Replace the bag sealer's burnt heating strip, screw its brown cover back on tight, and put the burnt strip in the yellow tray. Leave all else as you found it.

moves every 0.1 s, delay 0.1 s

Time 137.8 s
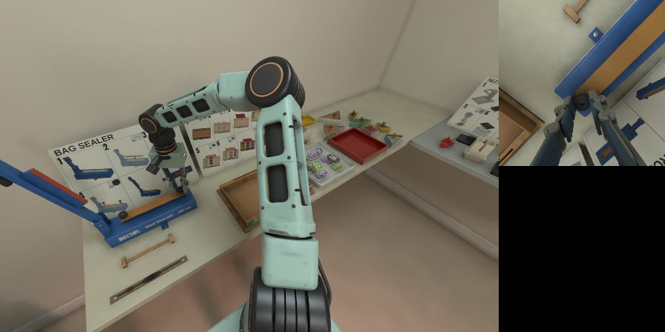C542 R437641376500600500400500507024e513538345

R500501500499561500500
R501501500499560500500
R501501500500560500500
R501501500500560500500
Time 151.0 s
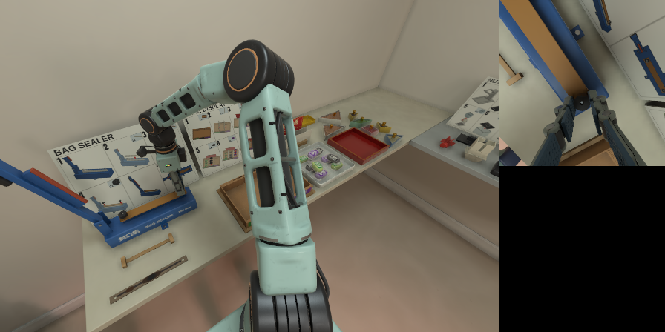C542 R437642377500600500484500599024e505530338

R501500499500561500500
R501500499500560500500e488493489
R501500499500560500500
R501500499499560501500
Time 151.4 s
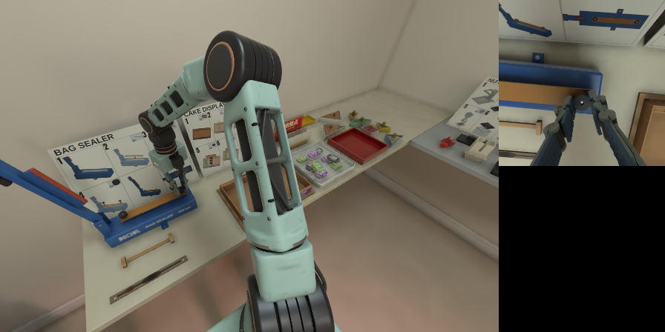C542 R438642377500600500567500574024e499526332

R501500499500561501500
R501500499500559500500
R501500499500559500500
R501500499500560501500e489497491
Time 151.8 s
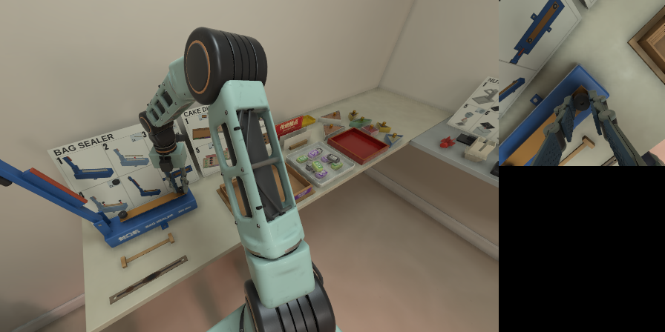C542 R438642377500600500598500482024e491523326

R501500499500559501500
R500500499500559501500
R500500499500560500500
R500500499500560500500
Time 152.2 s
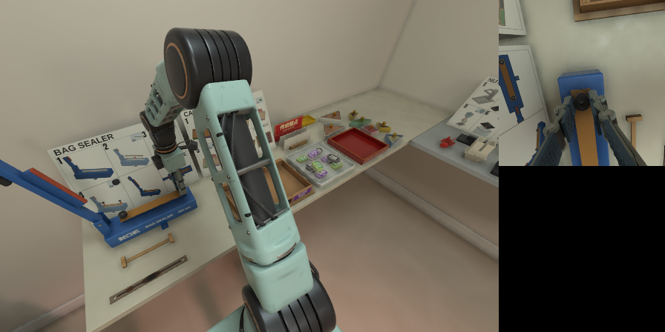C542 R438642377500600500557500418024e487522323

R500500499500559500500
R500500499500559500500e489500492
R500500499499557500500
R501500500499535500500
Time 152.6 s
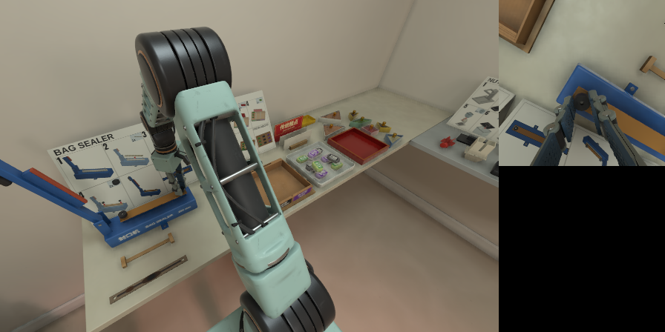C542 R438642377500600500471500404024e481521318

R500500500500512500500
hold
hold
R501500499500500500510
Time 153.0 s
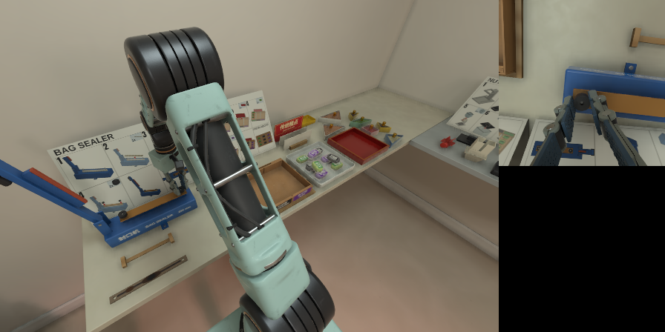C542 R438642377500600500443500418024e479522317

R501500500500500500509
hold
hold
R499500500500495500500
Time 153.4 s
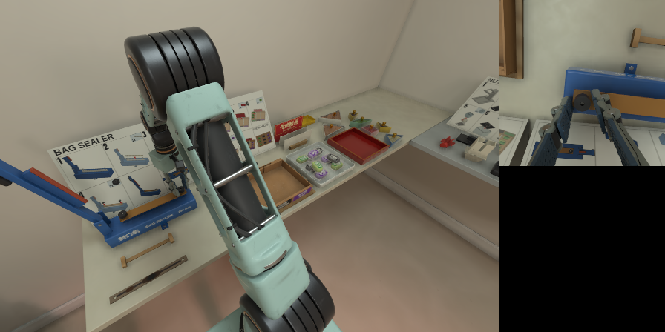C542 R438642377500600500443500418033e480522317

R499500500500475500500
R500500500500453500500
R501500500500443500500
R500500500500440500500
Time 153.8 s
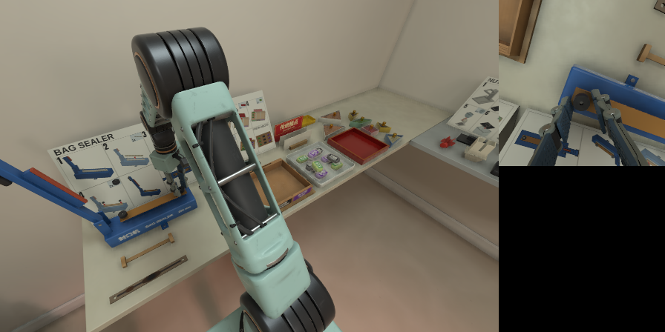C542 R438642377500600500487500401033e483522320

R499500500500440500500
R500500500500439500500e515501512
R500500500500441499500
R500500500500441499500
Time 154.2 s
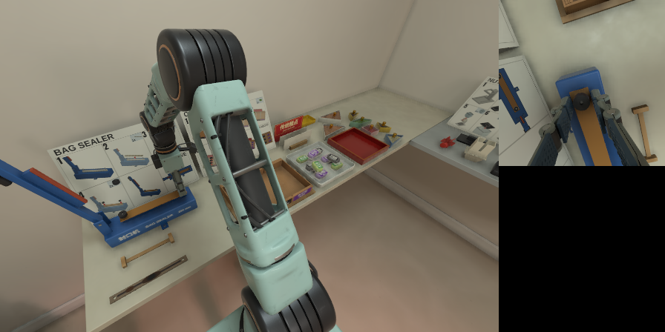C542 R438642377500600500561500421033e487522323

R500500500500440500500
R501500500500441500500e517504512
R500500500500441500500
R499500500500440500500
